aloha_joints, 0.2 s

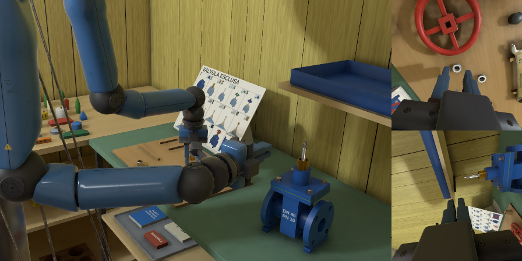R joints -7 -10 102 89 -40 2, 521 -15 1091, 68 73 0, 0 0 -100, 7. L joints 41 2 83 0 -86 -128, 357 457 839, 0 0 -100, -100 -6 0, 28. Torso joints 820. Base. Camera 373 -938 1497, 0 93 -37, 100 1 2
[0.717, 0.044, 1.452, 0.002, -1.494, -2.230, 0.30, -0.125, -0.177, 1.772, 1.545, -0.697, 0.031, 0.07, 0.820, 0.000, 0.000, 0.000]

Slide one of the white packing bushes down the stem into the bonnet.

[0.728, 0.045, 1.445, 0.004, -1.488, -2.233, 0.30, -0.125, -0.177, 1.772, 1.546, -0.697, 0.031, 0.09, 0.820, 0.000, 0.000, 0.000]
